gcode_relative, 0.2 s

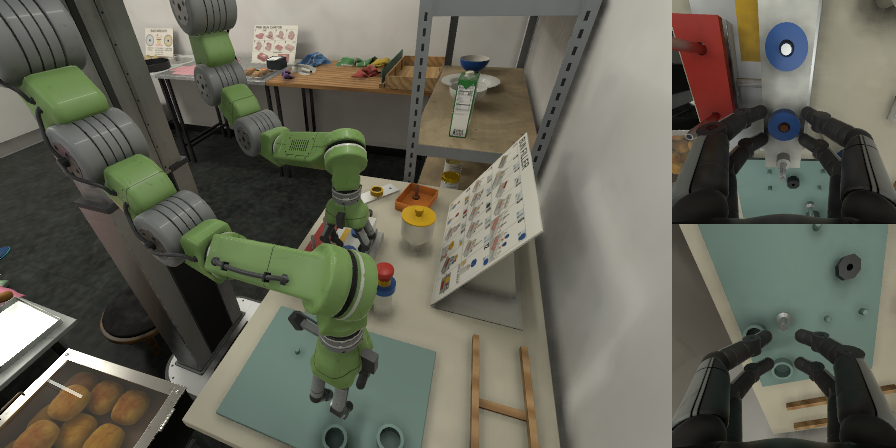R 581 -294 95, 0 0 -100, 19 98 0, 25, tips 18 -20 147, 18 20 147, -18 20 146, -18 -20 146. L 480 14 96, 0 1 -100, 100 0 0, 36, tips 18 26 147, 18 -26 147, -18 -26 147, -18 26 147. Camera 682 -530 633, -31 72 -62, 93 35 -5

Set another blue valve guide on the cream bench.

T1 G91 G1 X0.0 Y0.0 Z0.0 A0.0 B0.0 C0.0 S25.1
T2 G91 G1 X0.6 Y0.0 Z-0.1 A0.0 B0.0 C0.0 S36.4
